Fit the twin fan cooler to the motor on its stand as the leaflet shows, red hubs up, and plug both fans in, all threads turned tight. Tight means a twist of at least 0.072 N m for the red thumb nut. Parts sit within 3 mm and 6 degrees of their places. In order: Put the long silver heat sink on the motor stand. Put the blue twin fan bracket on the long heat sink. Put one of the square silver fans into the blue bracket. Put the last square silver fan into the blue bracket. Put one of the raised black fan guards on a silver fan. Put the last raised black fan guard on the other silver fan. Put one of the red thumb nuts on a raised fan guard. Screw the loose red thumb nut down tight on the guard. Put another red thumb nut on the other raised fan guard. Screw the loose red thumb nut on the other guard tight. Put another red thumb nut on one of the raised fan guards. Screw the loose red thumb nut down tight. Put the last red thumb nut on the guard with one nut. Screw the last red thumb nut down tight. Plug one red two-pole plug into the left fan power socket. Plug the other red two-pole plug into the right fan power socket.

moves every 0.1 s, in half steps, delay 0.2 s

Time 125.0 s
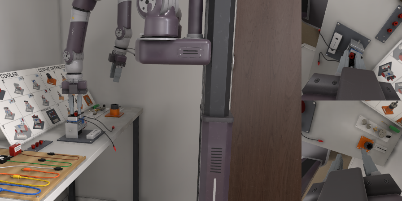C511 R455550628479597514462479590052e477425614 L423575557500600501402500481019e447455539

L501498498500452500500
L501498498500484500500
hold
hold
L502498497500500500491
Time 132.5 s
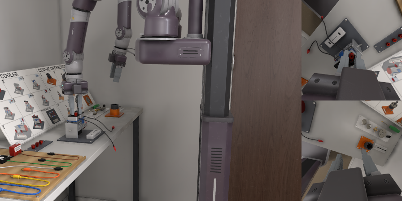C511 R455550628479597514462479590052e477425614 L423575557500600501415501447019e447455539

L501498498
hold
L501498498500500500500
hold
L501498498500500500491
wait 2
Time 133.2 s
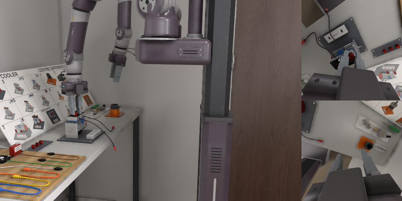C511 R455550628479597514462479590052e477425614 L422575557500600501423501436019e447455539

hold
L504498498500518500494
L504498498502552501494
L504498498502580501494
L502498497500596500500
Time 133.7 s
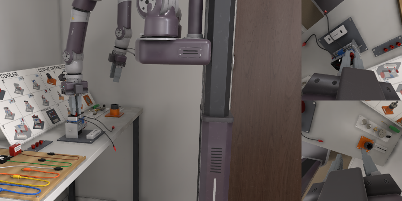C511 R455550628479597514462479590052e477425614 L422575557500600501417501444012e447455539

L502498497500604500500
L502498497500604500500
L501498498502606501500
L501498498502604501500
L501498498502604501500
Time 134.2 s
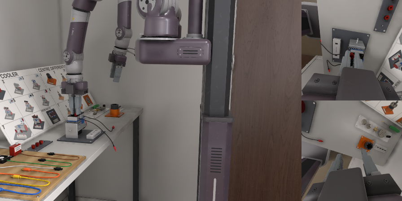C511 R455550628479597514462479590052e477425614 L423575557500600501405500532012e447455539

L501498498501606503500
L501498498501606503500
L501498498500604500500
L501498498500602500500
L501498498502604501500
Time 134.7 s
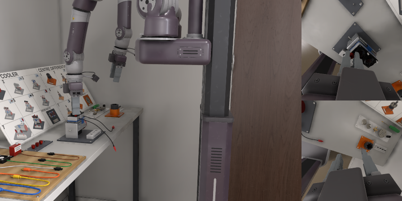C511 R455550628479597514462479590052e477425614 L423575557500600501474499597012e447455539

L501498498502606501500
L501498498500606500500
L503498499500604500500
L503498499502604501500
L501498498502604501500
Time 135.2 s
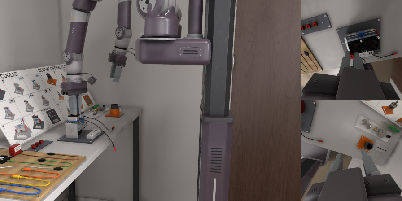C511 R455550628479597514462479590052e477425614 L423575557500600501565499576012e447455539

L503498499502604501500
L503498499502604501500
L503498499502606501500
L503498499502604501500
L503498499501604503500
